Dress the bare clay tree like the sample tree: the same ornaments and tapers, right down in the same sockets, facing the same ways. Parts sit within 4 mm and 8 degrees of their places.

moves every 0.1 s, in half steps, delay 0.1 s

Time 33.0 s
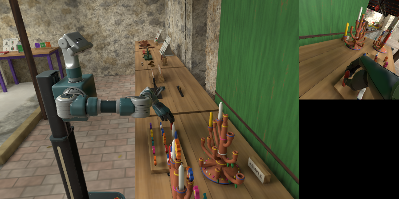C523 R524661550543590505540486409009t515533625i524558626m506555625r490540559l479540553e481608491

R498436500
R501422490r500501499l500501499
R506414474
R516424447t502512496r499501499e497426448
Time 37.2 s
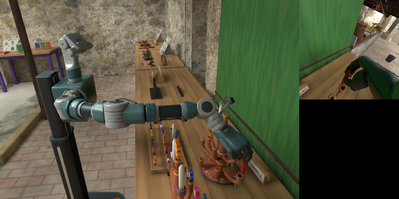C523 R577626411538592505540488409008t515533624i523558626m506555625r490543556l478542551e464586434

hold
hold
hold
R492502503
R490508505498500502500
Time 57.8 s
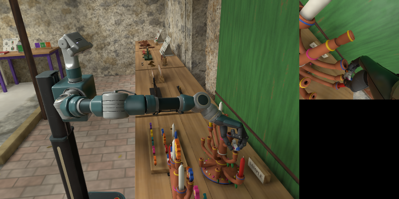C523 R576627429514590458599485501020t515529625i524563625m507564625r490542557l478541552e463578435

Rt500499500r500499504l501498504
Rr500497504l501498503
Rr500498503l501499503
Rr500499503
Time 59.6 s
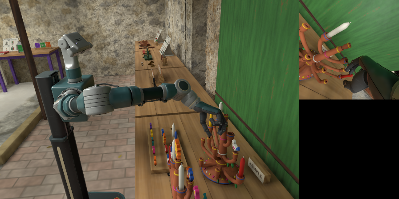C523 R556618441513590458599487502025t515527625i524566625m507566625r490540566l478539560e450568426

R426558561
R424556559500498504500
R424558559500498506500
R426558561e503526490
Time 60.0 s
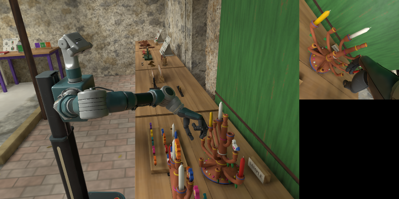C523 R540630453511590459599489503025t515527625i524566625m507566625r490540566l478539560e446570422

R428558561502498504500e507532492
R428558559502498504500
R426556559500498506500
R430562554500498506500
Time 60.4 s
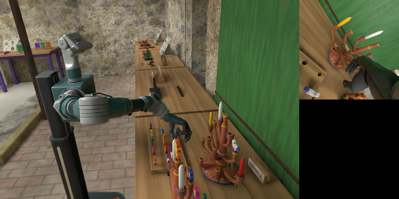C523 R525643465510591460600492505025t515527625i524566625m507566625r490540566l478539560e447575421

R439564544
R458556525
R477542511500500502500
R490526503
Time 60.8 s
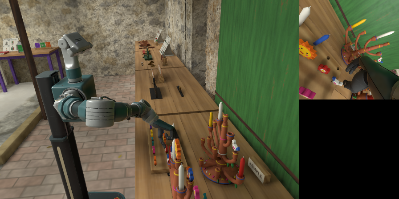C523 R513655474508591459600494505025t515527625i524566625m507566625r490540566l478539560e451579423

R496512502
hold
hold
R498498502
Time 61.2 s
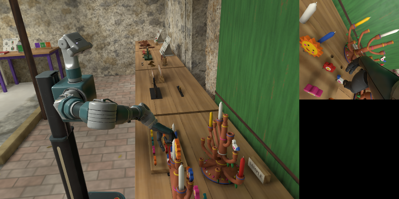C523 R512659474507591459600495506025t515527625i524566625m507566625r490540566l478539560e452581423

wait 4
R500500500
hold
hold
hold
R497516492
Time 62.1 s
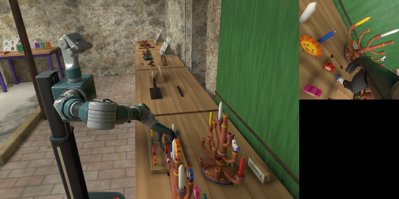C523 R512659474507591459600495506025t515527625i524566625m507566625r490540566l478539560e452581423

R495534484
R495546478
R499544480t500501500
R499540484t500506499i500497500m500498500l501500499
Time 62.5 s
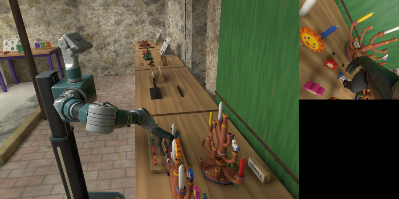C523 R512665471507591459600495505025t515527625i524566625m507566625r490540566l478539560e451584421

R499532488t500502500i500498500l501500500e491534485
R498518494t500506499i500497499m500497499l500500499e491530487
Rt500499500i500501500m499500500l500499500
Ri500501500
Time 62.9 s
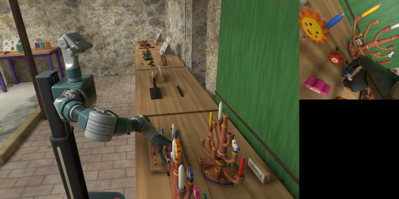C523 R512672468507591460600495505019t515531624i524564625m507564625r490540566l479539560e450590419

Rt500500501i500499501m500498501
Rt500503500i500496500m501496500
Rt500504500i500495500m500495500l500501500
Rt500505500i500494500m500495500
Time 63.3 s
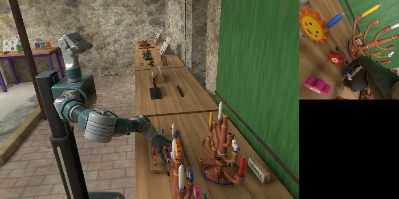C523 R512672468507591460600495505016t515531624i524563626m506562625r490540566l479538560e450590419

Ri500495500m500495500
Rt500501499i500499499m500499499
Rt501507497i499497498m500497498r500500499l500500499
Rt501514495i499495498m499495497r500500497l500500497
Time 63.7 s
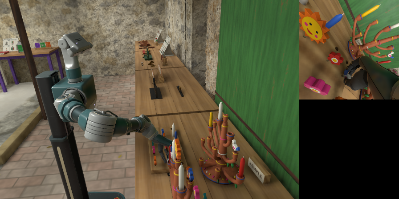C523 R512671468507591460600495505011t515532625i524559626m506559626r490540566l479539560e450590419

Rt501516495i499493498m499493497l501500497
Rr500500497
Rm500493497r500500497l501501498
Rl500500498
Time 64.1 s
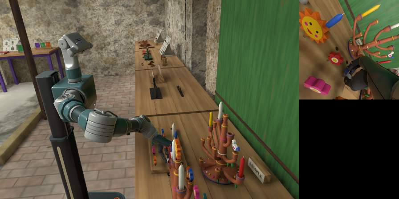C523 R512672468507591460600495505009t515535624i524559625m506559625r490540562l479539556e450590419

Rr500500497l500500498
R498496502l500500498
R498478502r500501497l500501498
R500460502
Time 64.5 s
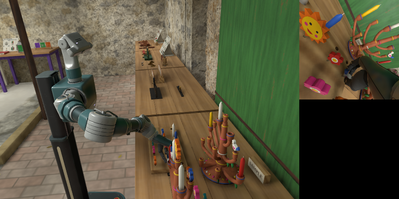C523 R512671468507591460600495505009t515535624i524559625m506559625r491540559l479540554e450590419

R506448506
R513446511i498492497r499501498l500501498
R535440520
R556436528
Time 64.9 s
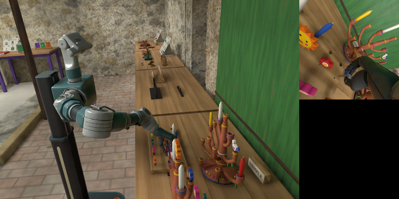C523 R514661469507591460600495506009t515535624i524559625m506559625r490542557l478541552e449586419

R568432535t502514495r500502499
R570430537498500500500
R568428535
R570428535
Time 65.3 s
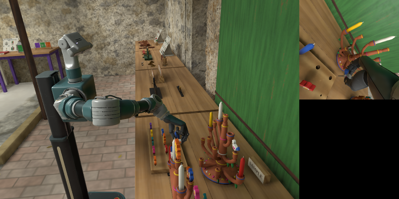C523 R529647475507591459600495506009t515535624i524559625m506559625r490543555l478542551e455579426

R570428535498502500500
R570428537e532468556
R570428537
R568430535
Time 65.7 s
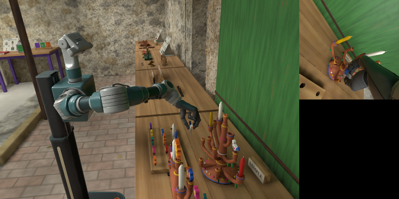C523 R544632482506591458600496505009t515535624i524559625m506559625r490543555l478542551e462573437

R570432533
R574438531498502498500
R580454525
R581472519
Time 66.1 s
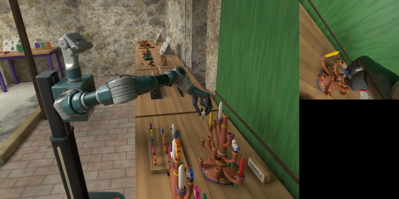C523 R559619488505590457600496504009t515535624i524559625m506559625r490543555l478542551e469569451

R565492510
R544504505
R522504501
R508502501
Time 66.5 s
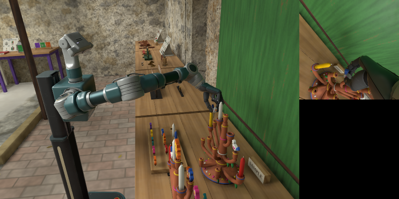C523 R572618490505590457600496504009t515535624i524559625m506559625r490543555l478542551e475572463

hold
hold
hold
R500506500498494502500
R504514500498488506500
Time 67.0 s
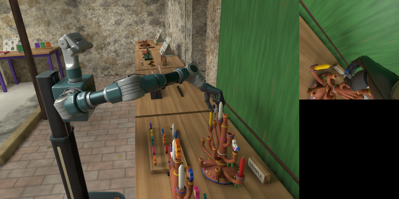C523 R573618490506590457600495504009t515535624i524559625m506559625r490543555l478542551e475573464

R502518500500490504500
R498520502500496502500
R496520502
R498518504
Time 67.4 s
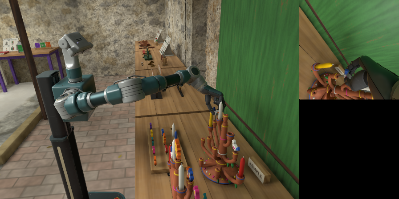C523 R574622490506590457600498510009t515535624i524559625m506559625r490543555l478542551e476575463

R498510504
hold
hold
hold
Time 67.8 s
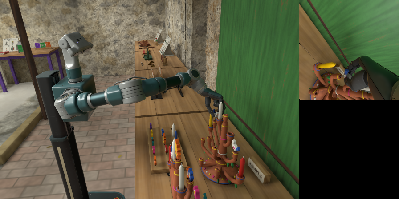C523 R574624490506590457600498510009t515535624i524559625m506559625r490543555l478542551e476576463

R498504502
R498512502
R498516502
R498516502t501511497i499495498m500495498
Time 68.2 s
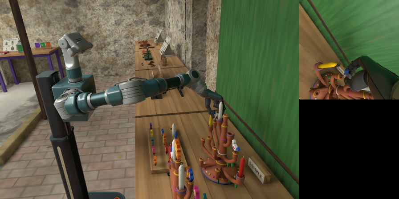C523 R574626490506590457600498510009t515535624i524559625m506559625r490543555l478542551e476577463

Rt500504499i500498499m500498499
Rt500499500i500501500m500501500
Rt500499500i500501500m500501500
Rt500498500i500502500m500502500
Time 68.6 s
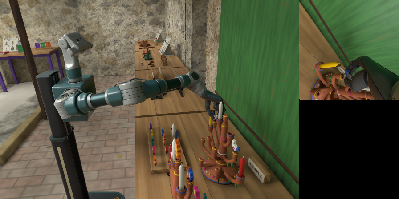C523 R574627490506590457600498510012t515533624i524560625m506560625r490543555l478542551e477578463

Rt501498500i500503500m500503500
Rt501496500i500504500m500504500
Rt500497500i500504500m500504500r500499502l500499501
R496498502r500496504l501497503
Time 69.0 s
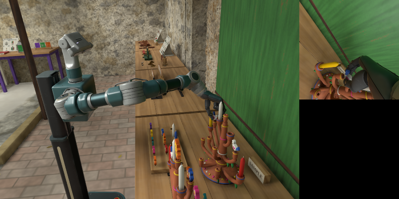C523 R574628490506590457600498510019t515530624i524563625m506564625r490543555l478542551e477578463

Rt500499500r500499505l501498505
Rr500499503
Rr500501505l500500502
Rl500500502
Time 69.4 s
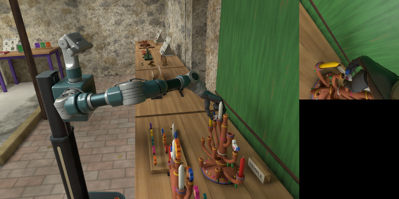C523 R574628490506590457600498510022t515528624i524565625m506565625r490541561l479539556e476578463

hold
Rr500500502l500500502
R498496504
R497478512r500499501l500500502
R495460520i500501500r500499501
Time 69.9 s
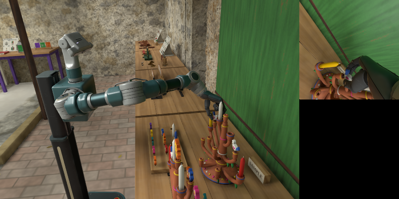C523 R574628490506590457600498510022t515528624i524565625m506565625r490541565l478539558e476578463

R490448523i500500501
R482448523
R459452517502500500500
R431464515506500498500i500500499
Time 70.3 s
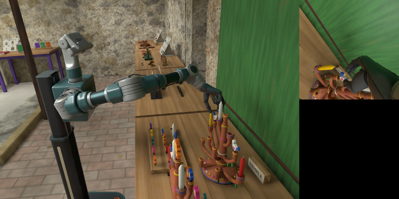C523 R572618494506590457600498510022t515528624i524566626m506565625r490540566l478539559e476573465

R412486524514500497500
R405512540520498497500
R406534554522498497500
R410544560524500500500
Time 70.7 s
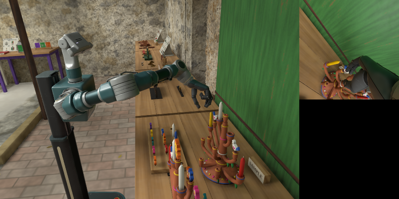C523 R556615499508593465599495510022t515528624i524566625m506566625r490540566l478539559e470568454

R410546560524500500500
R410546558522500499500
R410546558522498497500
R412546560522498497500e497514486
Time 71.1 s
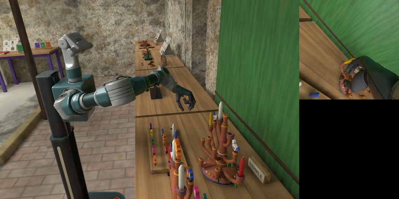C523 R538624511510598480599492509022t515528624i524566625m506566625r490540566l478539559e467570446

R412546558522500497500
R412546558522500497500
R412546558522498497500
R412546558522498499500
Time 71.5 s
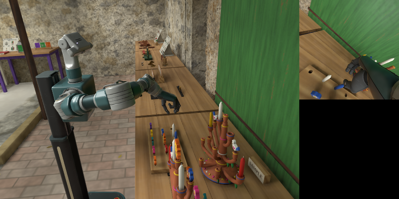C523 R520634524513599496599487508022t515528624i524566625m506566625r490540566l478539559e467574444

R412546558522500499500
R414548558522500497500
R418552557520498497500
R426556551520498497500
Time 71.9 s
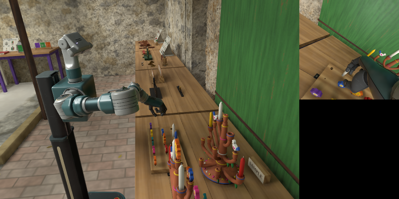C523 R502643536515598512599484507022t515528624i524566625m506566625r490540566l478539559e471581447

R449552537
R472542522
R489524511500500500500
R496512506
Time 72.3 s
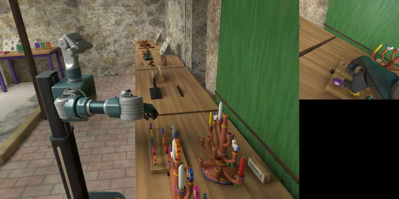C523 R491654544516596521598482506022t515528624i524566625m506566625r490540566l478539559e476591454

hold
hold
hold
R497518508
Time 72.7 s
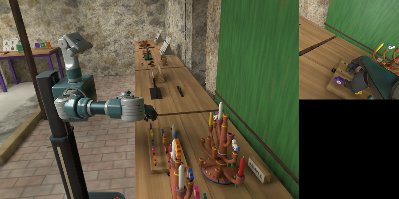C523 R491655545516596521598482506022t515528624i524566625m506566625r490540566l478539559e476592455

R497538512500502500500
R497550514
R497548514t500502500i500499500m500498500
R495542512i499500500m500499500l501500500
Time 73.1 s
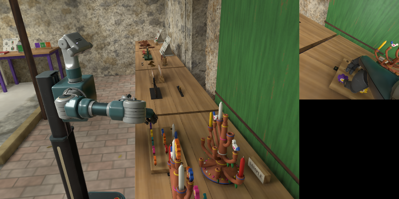C523 R491663547516596521598483505022t515528624i524566625m506565625r490540566l478539559e477597457

R497534510t500507499i499497500m500497499r500500498l501500499
R500518506t499500500i500501500m500499500r499500500l501500500
R498508502t500505499i500498500m500497499r500500499
Rt500498501m500500501r500500501l500500501
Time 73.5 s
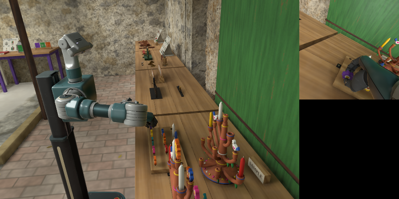C523 R491669548516596521598483505017t515532624i523565625m506563625r490540565l479539559e478602460

Rt500502500i500499500m500499500
Rt500499501m500499501
Rt500504500i501496500m500495500
Ri501496500m500495500
Rt500505500i500496500m500495500
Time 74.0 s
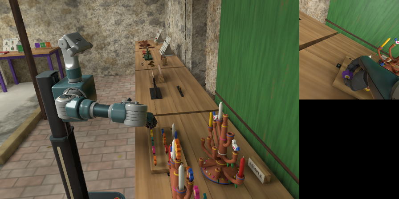C523 R491669548516596521598483505013t515533624i523563625m506561625r490540566l479539560e478602460

Rt500499500i500496500m500499500
Rt500501499i500499500m500499499
Rt500507498i499498499m500496498r500500499l500500499
Rt501514495i499497498m499494497r500500497l500500497
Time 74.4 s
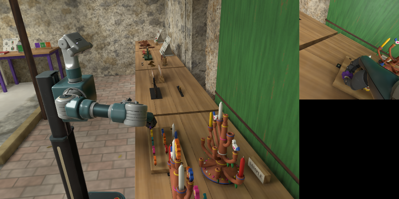C523 R491669548516596522598483505010t515534625i524559625m507558626r490540566l479539560e478602460

Rt502517495i499494498m499492497l501500497
Rr500500497l501501497
Rt501514495r500500497l501501497
Rm500492496r500500497
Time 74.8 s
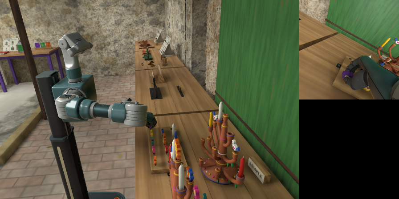C523 R491669548516596521598483505006t515537624i524559625m506557625r490540563l479539556e478602460

Rr500500497l500500498
hold
R498496502r500501497l500500498
R498478502
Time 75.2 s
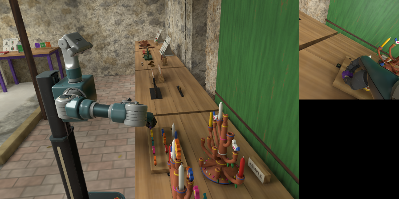C523 R491669548516596521598483505006t515537624i524559625m507557625r490540559l479540554e478602460

R498458502
R498446502r499501499l500501499
R500444498
R513442481
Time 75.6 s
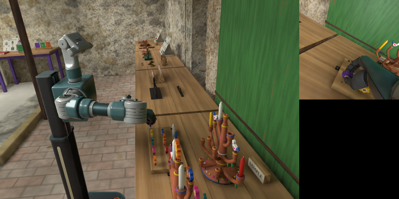C523 R491662548516596522598482505006t515537624i524559625m507557625r490541557l479540552e478597459

R529442460r500501499l500501499
R546452437
R555466421498500502500e450464408
R560476416
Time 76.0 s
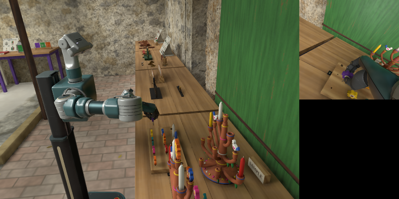C523 R496651540516596521598482505006t515537624i524559625m507557625r490542556l478542551e473589448

R558478418
R558478418498500500500
R560476416
R560478416498500500500
